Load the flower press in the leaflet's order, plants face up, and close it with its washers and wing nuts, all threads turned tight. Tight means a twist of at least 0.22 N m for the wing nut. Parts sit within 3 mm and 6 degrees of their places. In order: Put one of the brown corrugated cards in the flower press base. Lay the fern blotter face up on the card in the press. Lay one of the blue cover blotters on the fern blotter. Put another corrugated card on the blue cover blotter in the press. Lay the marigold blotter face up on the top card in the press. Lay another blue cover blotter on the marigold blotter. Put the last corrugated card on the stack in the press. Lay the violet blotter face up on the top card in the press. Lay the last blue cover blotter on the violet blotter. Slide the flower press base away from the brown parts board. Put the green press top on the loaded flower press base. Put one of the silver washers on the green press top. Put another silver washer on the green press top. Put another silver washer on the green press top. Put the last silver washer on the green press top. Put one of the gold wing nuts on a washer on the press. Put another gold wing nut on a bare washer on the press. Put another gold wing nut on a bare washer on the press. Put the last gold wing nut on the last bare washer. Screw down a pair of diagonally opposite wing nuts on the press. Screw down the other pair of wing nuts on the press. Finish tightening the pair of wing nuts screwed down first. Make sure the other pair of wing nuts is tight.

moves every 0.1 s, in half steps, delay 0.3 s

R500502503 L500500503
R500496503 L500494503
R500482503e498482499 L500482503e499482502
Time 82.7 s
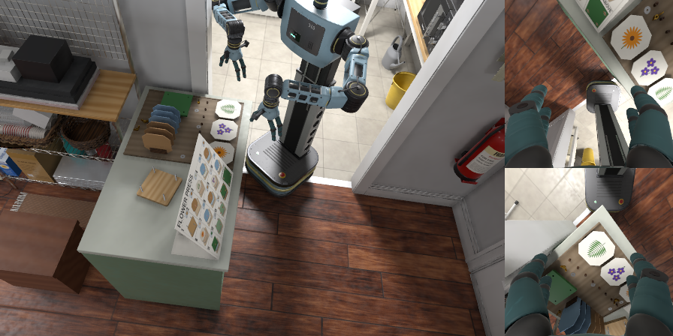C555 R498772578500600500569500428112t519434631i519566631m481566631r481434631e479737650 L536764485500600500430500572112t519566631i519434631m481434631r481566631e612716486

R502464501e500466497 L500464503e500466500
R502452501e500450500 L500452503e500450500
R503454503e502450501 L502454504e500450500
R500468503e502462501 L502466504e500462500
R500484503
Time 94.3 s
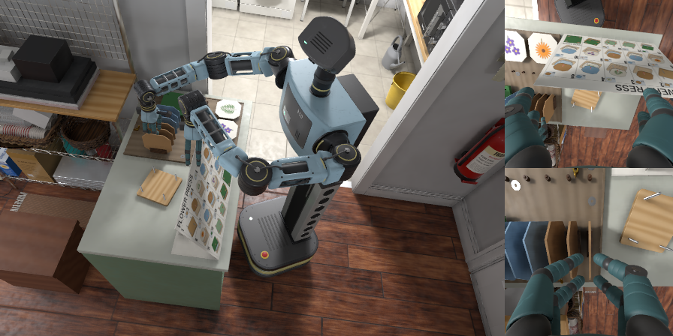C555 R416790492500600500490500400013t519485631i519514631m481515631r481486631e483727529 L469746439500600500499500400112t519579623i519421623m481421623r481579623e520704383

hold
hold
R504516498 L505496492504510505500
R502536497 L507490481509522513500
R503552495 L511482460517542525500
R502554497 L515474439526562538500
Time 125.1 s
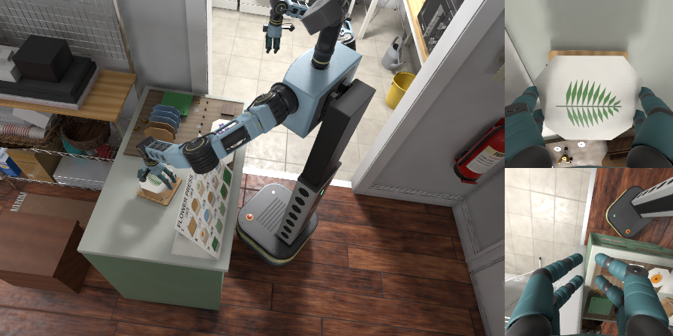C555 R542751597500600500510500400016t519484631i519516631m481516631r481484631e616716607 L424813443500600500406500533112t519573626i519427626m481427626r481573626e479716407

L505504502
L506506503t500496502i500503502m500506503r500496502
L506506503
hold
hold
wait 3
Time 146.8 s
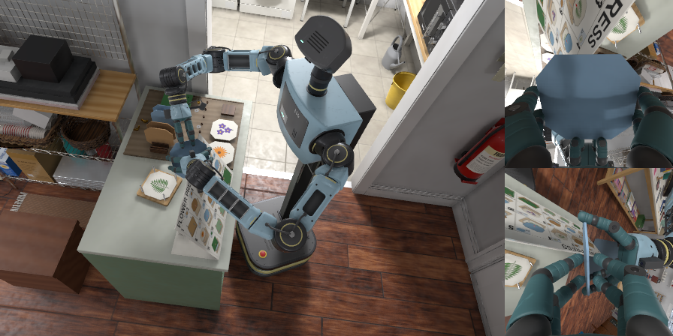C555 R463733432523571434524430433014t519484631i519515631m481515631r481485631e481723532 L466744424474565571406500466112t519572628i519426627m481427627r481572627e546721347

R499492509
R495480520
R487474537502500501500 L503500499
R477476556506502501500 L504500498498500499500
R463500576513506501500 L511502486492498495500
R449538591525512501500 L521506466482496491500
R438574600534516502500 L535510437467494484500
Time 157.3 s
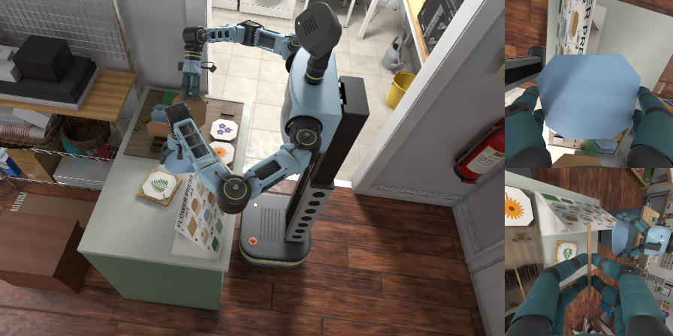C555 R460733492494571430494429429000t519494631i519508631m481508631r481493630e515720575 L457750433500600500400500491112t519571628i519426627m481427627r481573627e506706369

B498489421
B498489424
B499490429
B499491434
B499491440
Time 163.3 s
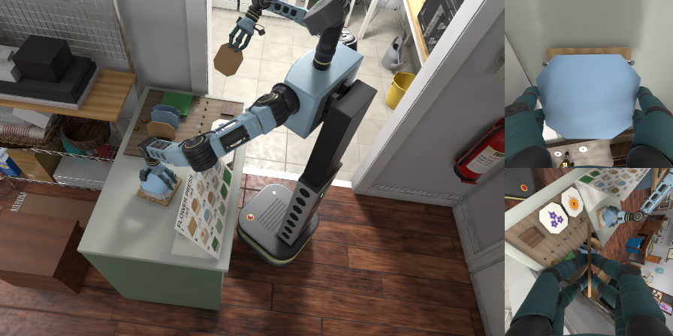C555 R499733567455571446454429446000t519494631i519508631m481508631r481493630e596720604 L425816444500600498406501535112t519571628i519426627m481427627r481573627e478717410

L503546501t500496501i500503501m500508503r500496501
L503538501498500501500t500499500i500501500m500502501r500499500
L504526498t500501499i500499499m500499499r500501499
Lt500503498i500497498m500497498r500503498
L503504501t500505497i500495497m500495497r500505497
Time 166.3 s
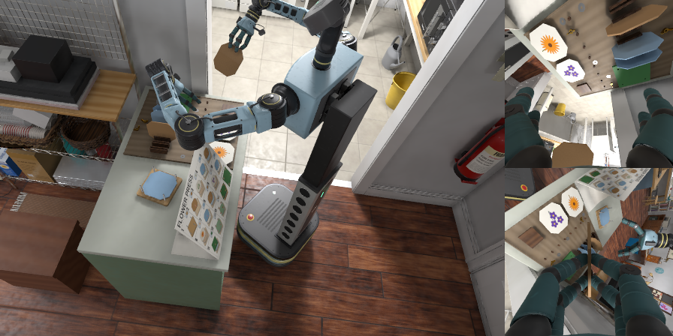C555 R499733567455571446454429446000t519494631i519508631m481508631r481493630e596720604 L448756512528590533416506554112t519579623i519420623m481421623r481580622e469709425

L601448594524508490500
L601450594524508490500
L601452594523506488500
L597456589521506489500
L588460582519506490500e494500557
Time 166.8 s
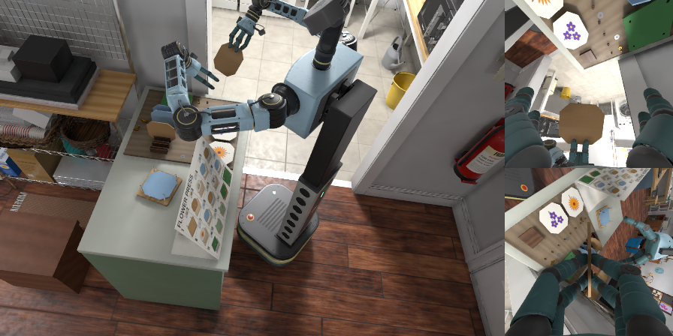C555 R499733567455571446454429446000t519494631i519508631m481508631r481493630e596720604 L465744530536582544419504559112t519579623i519420623m481421623r481580622e467709433

L572468564517504493500
L553476545513504495500
L531486524
L515492510505500497500
hold
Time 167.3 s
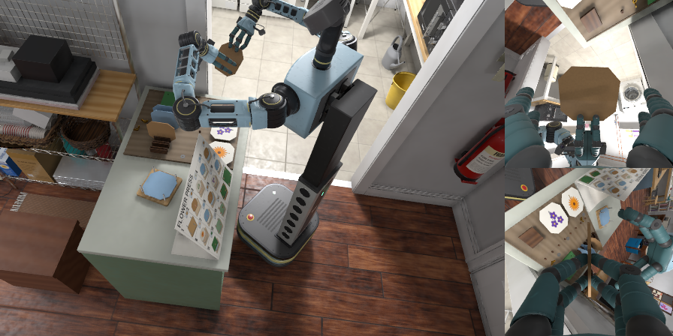C555 R499733568455571446454429446000t519494631i519508631m481508631r481493630e596720604 L484735549544573553422501563112t519579623i519420623m481421623r481580622e465710444

hold
hold
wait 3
L501500497
hold
hold
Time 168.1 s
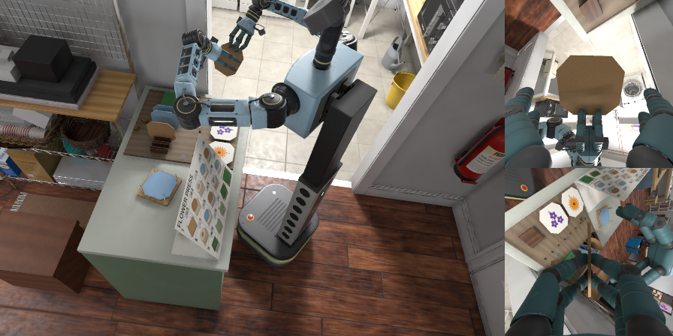C555 R499733567455571446455429446000t519494631i519508631m481508631r481493630e596720604 L486733551545571555423500563112t519579623i519420623m481421623r481580622e465710446

L506506503
L513514511500502500500
L519526524
L525538534502504499500
L529542539
L530542536
L527534529502500499500
L522528520
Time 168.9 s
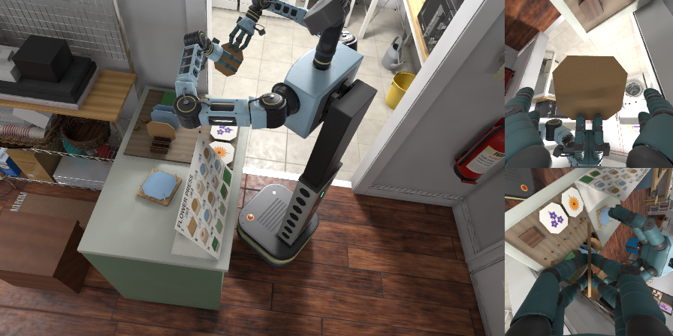C555 R499733567455571446455429446000t519494631i519508631m481508631r481493630e596720604 L488737554546570554423500564112t519579623i519420623m481421623r481580622e465711449

L515518512
hold
hold
hold
hold
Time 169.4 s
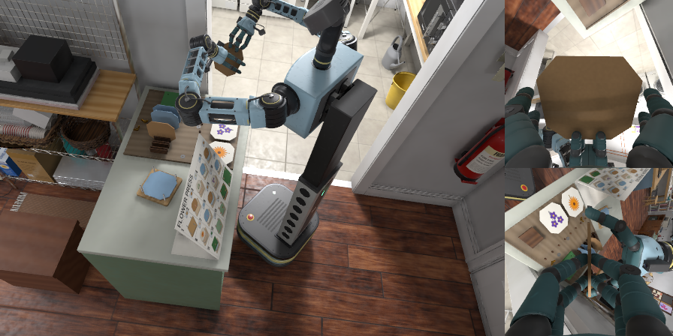C555 R499733568455571446455429446000t519494631i519508631m481508631r481493630e596720604 L493744560547570554424501565112t519579623i519420623m481421623r481580622e466714454

Lt500489507i500512507m500511507r500488508
Lt500497502i500505503m500505503r500496503
Lt500497503i500504503m500504503r500496503
Lt500499501i500501501m500503501r500497501
L502500499t500494503i500507503m500508504r500492504
Lt500493502i500508503m500509504r500491504
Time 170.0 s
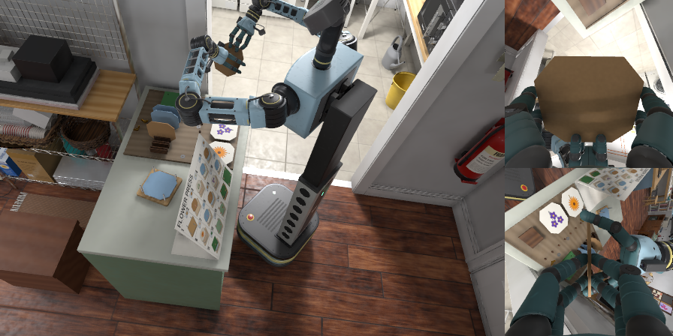C555 R499733568455571446455429446000t519494631i519508631m481508631r481493630e596720604 L493744560547570554424500565112t519574626i519425626m481425626r481575626e466715454

Lt500494502i500508503m500509504
hold
Lm500509504
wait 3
Rt500506497i500488494m500490495r500510495
Rt500501500i500499500m500500499r500501500
Rt500498500i500502500m500502500r500498500
Rt500496500i500504500m500504500r500496500
Rt500491499i500508499m500508500r500492499
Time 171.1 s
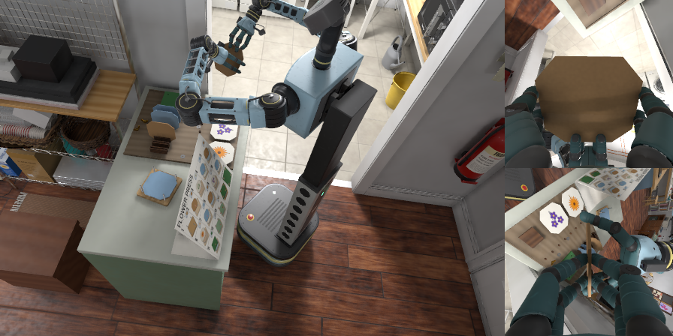C555 R499733568455571446454429446000t519494631i519508631m481508631r481493630e596720604 L493744560547570555424500565112t519573627i519427626m481426627r481574627e466715454

Rt500491500i500507500m500506501r500491500
Rt500494500i500504500m500504500r500495500
Rt500499500m500501500
hold
hold
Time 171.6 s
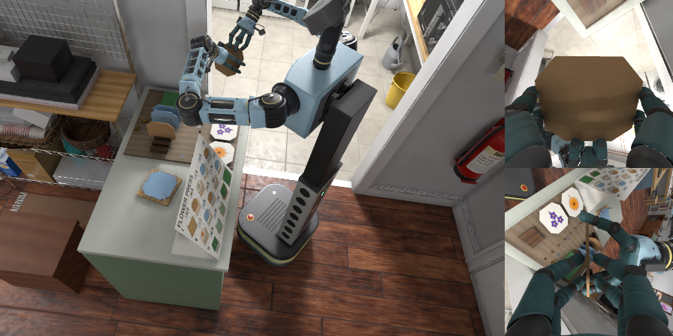C555 R499733568455571446455429446014t519485631i519515631m481515631r481486630e596720604 L493744560547570555424500565112t519573627i519427626m481426627r481574627e466715454

R506492503
R514480513
R529472525504496500500
R547472538512490498500 L500500496
R570494547526478493500 L491504487498500501500
R594530550544462488500 L476512472495498503500
R610562551558450485500 L455522449489496506500
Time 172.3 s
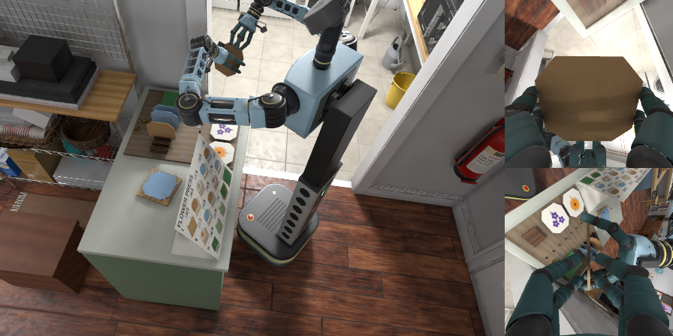C555 R501730570455571446455430445016t519484631i519516631m481516631r481484631e597719605 L493744560547570554424500565112t519573627i519427626m481426627r481574627e466715454

R624584550569440482500 L431536425484494508500
R627590553573436480500 L414544405480492508500
R625586558572434478500 L404550395478492509500
R616570566567438476500 L399554388478492509500
R602548573557442475500 L396556388477492512500
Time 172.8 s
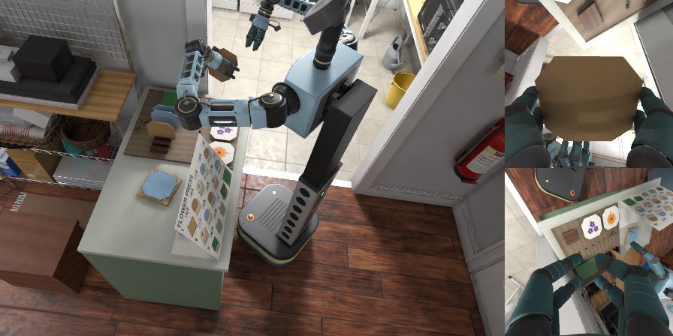C555 R518737580471587460468451419016t519484631i519516631m481516631r481484631e606715606 L487747554544573552423501563112t519573627i519427626m481426627r481574627e466714449

R578528567543452475500 L396556388477492512500
R553514549528468481500 L396558388475490513500
R530506527516482487500 L399560386474490511500
R515502512 L406566382475490513500
R506500503505496497500 L416572379477490512500
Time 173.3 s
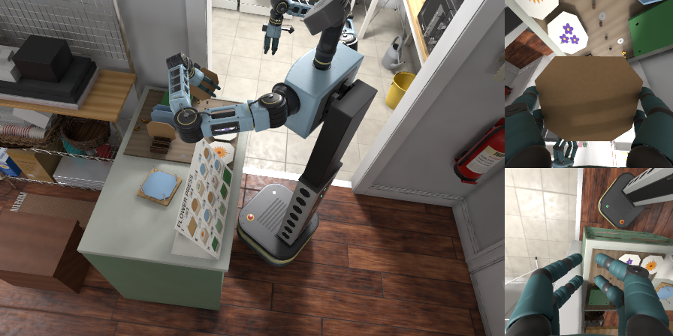C555 R541751594496600495504495400016t519484631i519516631m481516631r481484631e617713606 L465759531535583542419505558112t519573627i519427626m481426627r481574627e467714435

L427580378477490512500
L433586377478490514500e514498459
L438588377478490514500r500494502
L440588378479490516500
L442590377478490514500
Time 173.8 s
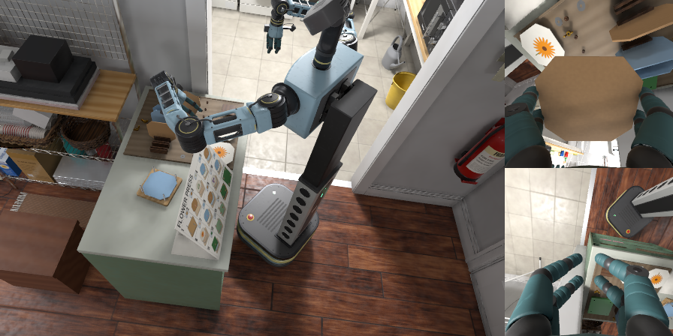C555 R544751597500600500510500400016t519484631i519516631m481516631r481484631e618712606 L447773508526591531414507551112t519573627i519427626m481426627r481574627e469714425

L442590377478488514500
L445588378478488514500
L452582378479490516500
L460574376479490516500
L470566378481490515500
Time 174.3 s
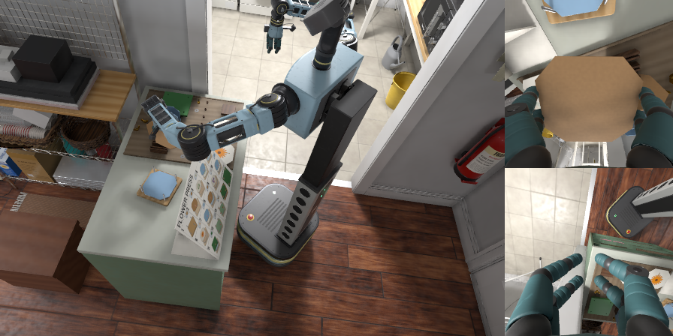C555 R544751597500600500510500400016t519484631i519516631m481516631r481484631e618712606 L434792484516597519410506544112t519573627i519427626m481426627r481573626e473714418

L479558378482490514500
L488550382484490513500
L492544389484492513500
L495536405488494511500
R503500501 L496528428490496507500
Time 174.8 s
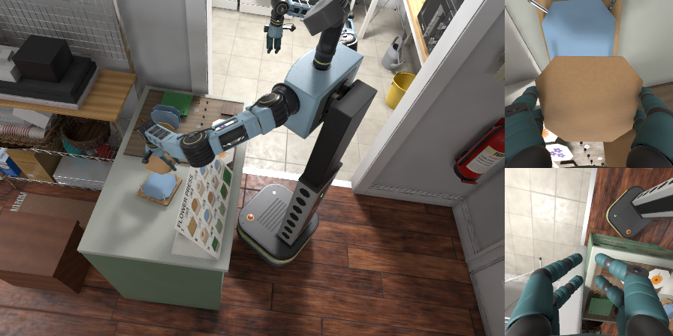C555 R544751597500600500510500400016t519484631i519516631m481516631r481484631e618712606 L427806460507599508407503537112t519573627i519427626m481426627r481573626e476715413

L498516454494496505500
L500508475
hold
hold
hold
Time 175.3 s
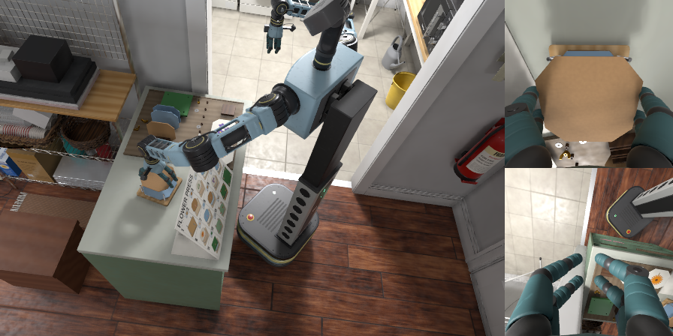C555 R544751597500600500510500400016t519484631i519516631m481516631r481484631e618712606 L425812444501600501406500533112t519573627i519427626m481426627r481573626e478715408

hold
hold
hold
R504500500 L501498502
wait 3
L503502501498500501500
L503506501
L502510499496502502500
L501514497496502500500
L501512497
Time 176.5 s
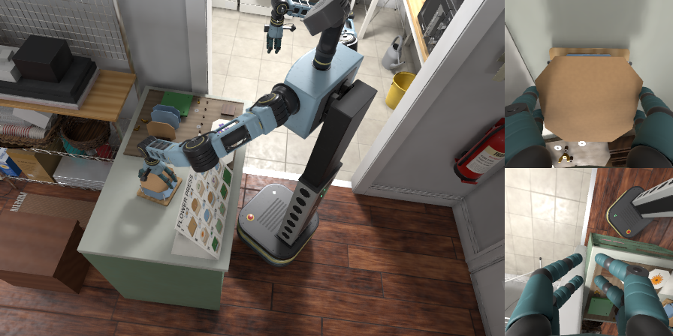C555 R544751597500600500510500400016t519484631i519516631m481516631r481484631e618712606 L425813443500600500405500533112t519573627i519427626m481426627r481573626e479715408

L502512499
L504516500498500501500
L504522500
L504530498
L502538499
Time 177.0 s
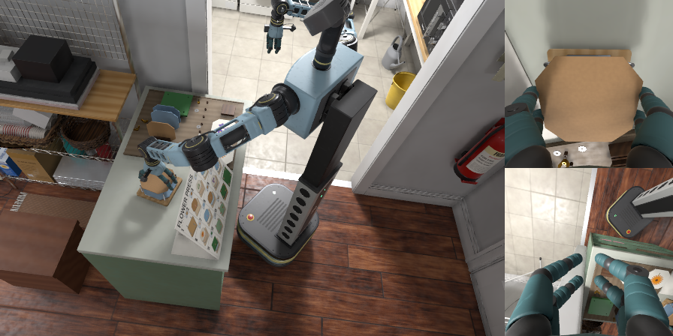C555 R544751597500600500510500400016t519484631i519516631m481516631r481484631e618712606 L425815443500600498406501533112t519573627i519427626m481426627r481573626e478716410

L503542501
L503544501t500496502i500505502m500506502r500495502
L503534501t500499501i500502501m500502501r500498501
L502522499t500501499i500499499m500499499r500501499
Lt500503498i500497498m500497498r500503498
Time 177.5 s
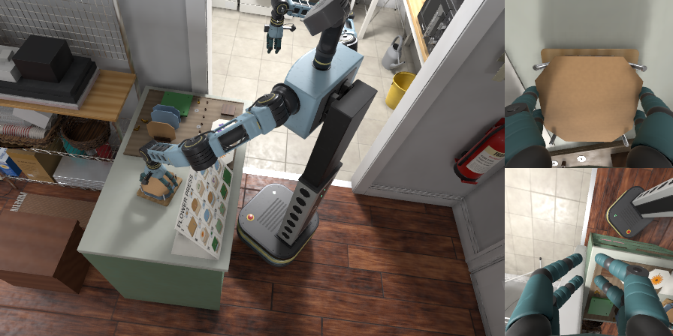C555 R544751597500600500510500400016t519484631i519516631m481516631r481484631e618712606 L425821443500600497406501533112t519573627i519427626m481426627r481573626e477720413

Lt500503498i500496498m500497498r500504498
Lt500503498i500497498r500503498
L503494501m500497498
L503480501t500502499i500498499
L503460501t500502499r500501499
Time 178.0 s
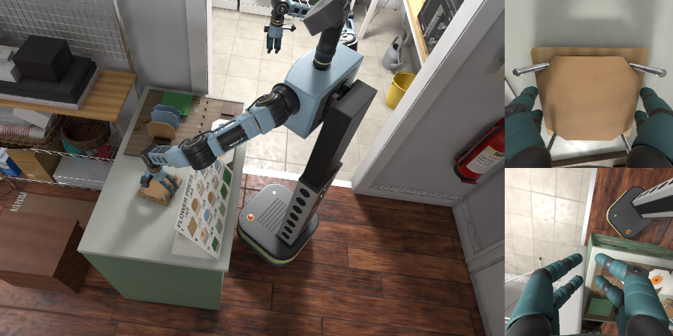C555 R544751597500600500510500400016t519484631i519516631m481516631r481484631e618712606 L425826443500600497406501533112t519576625i519424625m481424625r481576625e476722415

L502432499i500499499
L503408505500504500500
L508398523500518500500r500501500
L515398551500538500500t500502499i500498499m500498499r500502499
L526410588501566497500i500498499r500502499
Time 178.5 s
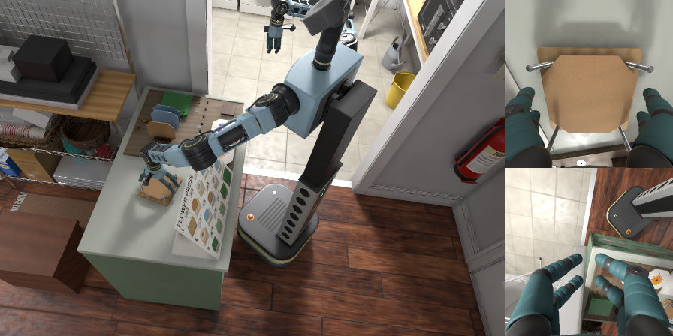C555 R544751597500600500510500400016t519484631i519516631m481516631r481484631e618712606 L425822443500600497406500533112t519579623i519421623m481421623r481578623e477719412

L535422622501592497500e481486524
L541432650500610496500m500499499e471498544
L545438664501620497500t500500499
L545440668501624497500
L549442666501626497500
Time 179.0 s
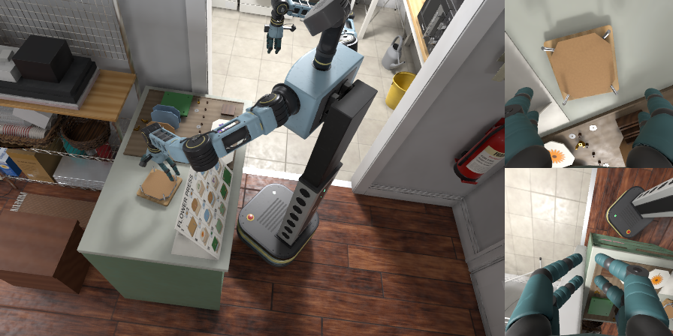C555 R544751597500600500510500400016t519484631i519516631m481516631r481484631e618712606 L428803455499600498420500559112t519581622i519420622m481419622r481580622e478713409

L562452653501628497500
L579468633501628497500
L606494598501628497500
L632518566502626499500
L655538536502626499500e498514514
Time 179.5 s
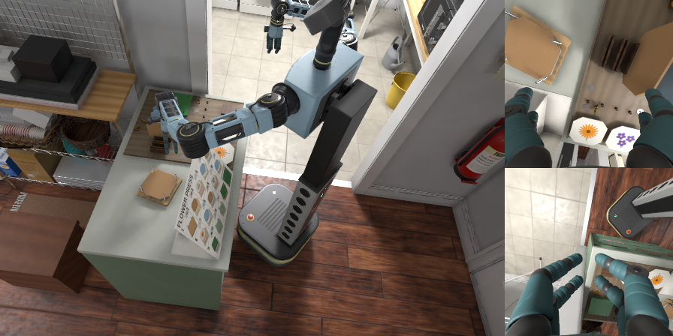C555 R544751597500600500510500400016t519484631i519516631m481516631r481484631e618712606 L436793484499600498482502598112t519581621i519419622m481419622r481581622e471715422

L666550519503626496500e500516509
L664560502503622496500e502520508
L651568486501618497500
L627576467501610497500
L602580453501600497500
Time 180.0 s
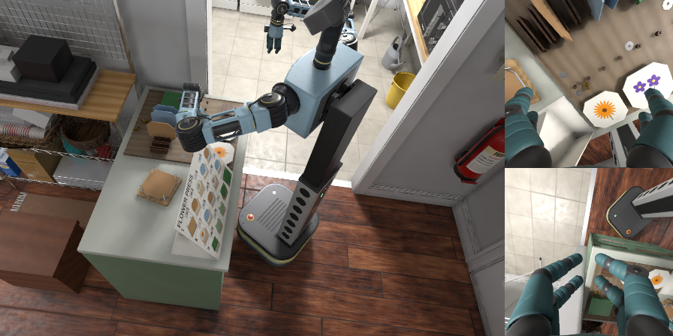C555 R544751597500600500510500400016t519484631i519516631m481516631r481484631e618712606 L462795501499600499571502571112t519581621i519419622m481419621r481581622e469718429

L572568453501578497500
L549552461501556497500
L527530474501534497500
hold
hold
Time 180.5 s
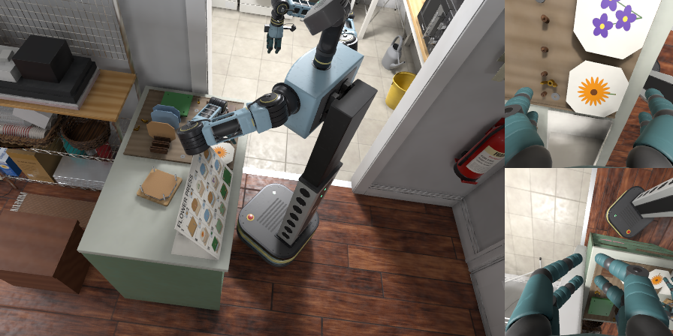C555 R544751597500600500510500400016t519484631i519516631m481516631r481484631e618712606 L486810496499600499600501505112t519581621i519419622m481419622r481581622e471723428

hold
hold
hold
hold
hold
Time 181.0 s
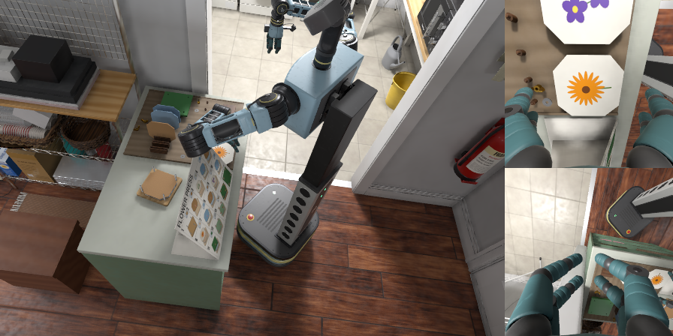C555 R544752597500600500510500400016t519484631i519516631m481516631r481484631e618712606 L489814493500600500599500490112t519581621i519419622m481419621r481581622e471724427

L501500497
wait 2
L501516497
L501534497
L501554497501498502500
L500564496
L501562497
L501554497
L501536497
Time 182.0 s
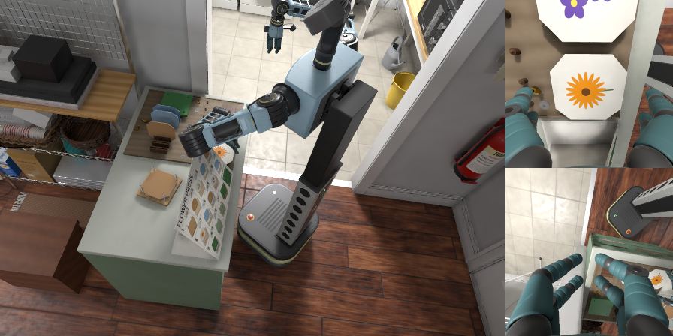C555 R544751597500600500510500400016t519484631i519516631m481516631r481484631e618712606 L489818493500600500600500490112t519581621i519419622m481419621r481581622e471725428

Lt500494504i500506504m500506504r500494504
Lt500488508i500512508m500512508r500488508
Lm500512508
Lt500501500i500503501m500503501r500498501
Lt500499500i500507503m500506502r500495502
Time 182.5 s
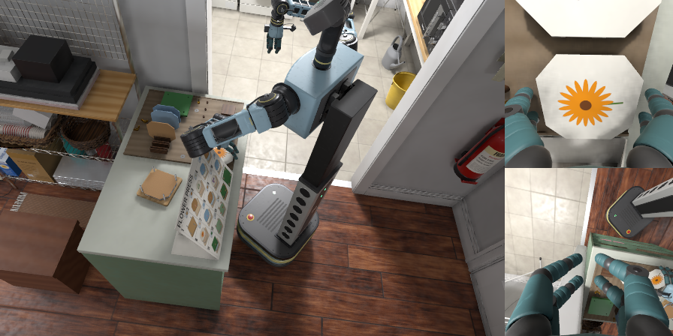C555 R544751597500600500510500400016t519484631i519516631m481516631r481484631e618712606 L489828492500600500600500491112t519580622i519420623m481420622r481580622e472730431

L502502499t500498500i500508503m500507502r500494502
Lt500496502i500507503
Lm500505502
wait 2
Lt500497501
hold
L501500497
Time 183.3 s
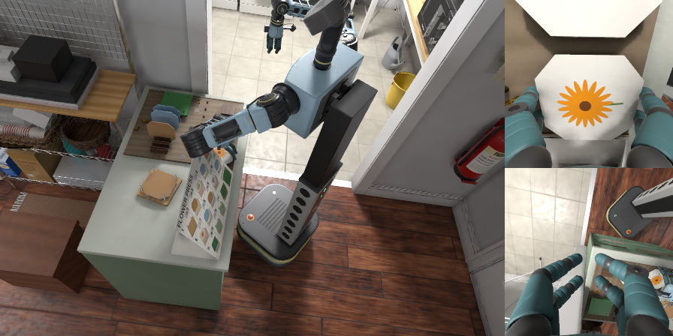C555 R544751597500600500510500400016t519484631i519516631m481516631r481484631e618712606 L489828492500600500600500491112t519574626i519427627m481427626r481573626e472730431

L501492497
L502478499
L502454499
L500434504500496500500
L493418522500484500500
L485414544500466500500e485472515
L473414573500444500500
L463418594500426500500
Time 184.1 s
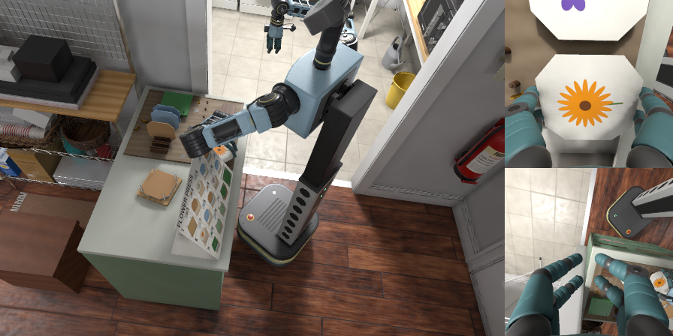C555 R544751597500600500510500400016t519484631i519516631m481516631r481484631e618712606 L489822493500600500600500491112t519574626i519427627m481427626r481573626e472728429

L446424591499414498500
L433430574499408498500
L410436536500406500500
L389442499500406500500
L374446471501404502500
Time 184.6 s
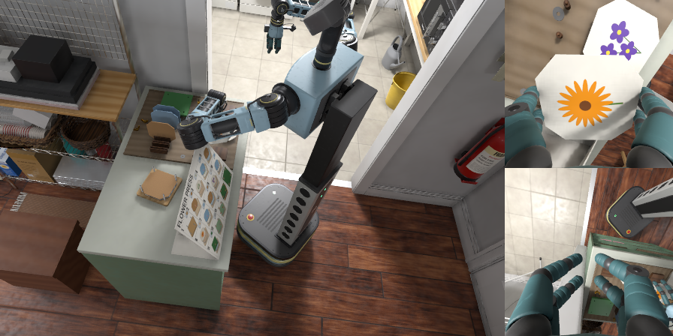C555 R544752597500600500510500400016t519484631i519516631m481516631r481484631e618712606 L482805508500600500594500534112t519574626i519427627m481427626r481573627e469724436

L366450455501404502500
L365454449501404502500
L368460443501406502500
L385474432500408500500
L404492417500408500500
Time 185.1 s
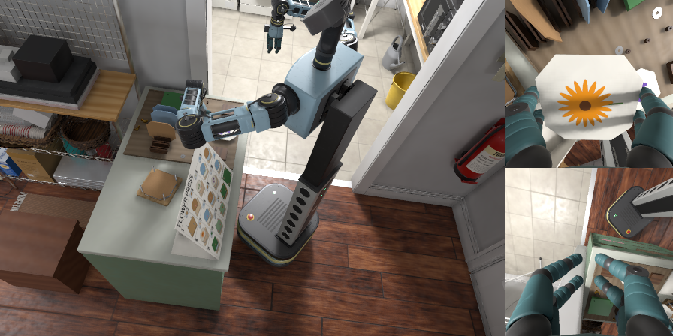C555 R544751597500600500510500400016t519484631i519516631m481516631r481484631e618712606 L459794506500600500553500585112t519574626i519427627m481427626r481573627e468720434

L430514401498412501500
L450534388499414503500
L463544382499416503500
L467550377498416501500
L469552376498416501500
